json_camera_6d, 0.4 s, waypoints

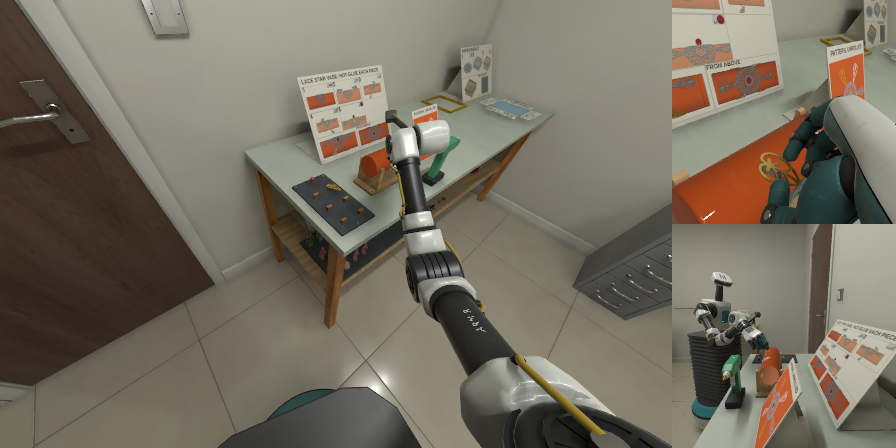R 181 -234 733, -34 29 90, 41 -81 42, 9, tips 18 29 106, 18 63 108, 6 43 68, -10 41 61, -21 40 55. Base. Camera 502, 6 -67 -74
{"arm": {"position": [0.181, -0.234, 0.733], "rotation": [-0.848, -0.506, -0.158, 0.408, -0.813, 0.416], "gripper": 0.009, "thumb": [0.018, 0.029, 0.106], "index": [0.018, 0.063, 0.108], "middle": [0.006, 0.043, 0.068], "ring": [-0.010, 0.041, 0.061], "little": [-0.021, 0.040, 0.055]}, "base": [0.000, 0.000, 0.000]}

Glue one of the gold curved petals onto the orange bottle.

{"arm": {"position": [0.180, -0.229, 0.741], "rotation": [-0.795, -0.583, -0.167, 0.477, -0.771, 0.422], "gripper": 0.007, "thumb": [0.017, 0.030, 0.105], "index": [0.018, 0.060, 0.106], "middle": [0.006, 0.043, 0.069], "ring": [-0.010, 0.041, 0.060], "little": [-0.021, 0.040, 0.055]}, "base": [0.000, 0.000, 0.000]}
